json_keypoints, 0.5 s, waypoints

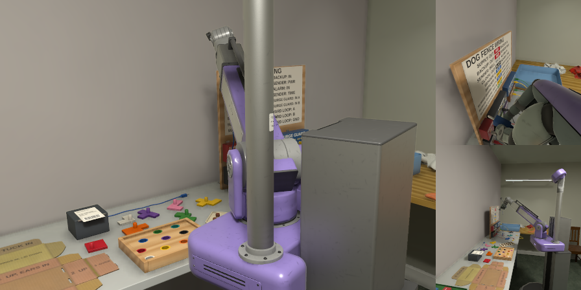R 533 -444 523, 60 -13 -79, -25 -97 -3, 0, tips 18 39 122, 16 62 122, 7 33 72, -8 29 65, -17 31 58. Base. Camera -456 771 626, 63 -74 -22, -76 -64 -3
{"arm": {"points": [460.5, -428.2, 617.8, 535.1, -434.1, 523.5, 530.1, -453.5, 522.9], "thumb": [18.2, 38.7, 121.9], "index": [15.7, 62.4, 122.2], "middle": [6.7, 32.6, 71.6], "ring": [-7.7, 29.2, 64.8], "little": [-17.3, 31.0, 57.6]}, "base": [0.0, 0.0, 0.000]}

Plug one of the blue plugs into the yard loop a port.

{"arm": {"points": [461.3, -427.6, 617.3, 535.9, -433.3, 522.9, 530.8, -452.9, 522.3], "thumb": [18.3, 45.3, 119.5], "index": [16.7, 55.3, 121.2], "middle": [6.6, 32.6, 72.5], "ring": [-8.0, 29.6, 63.7], "little": [-16.5, 31.2, 57.8]}, "base": [-0.1, -0.1, 0.000]}
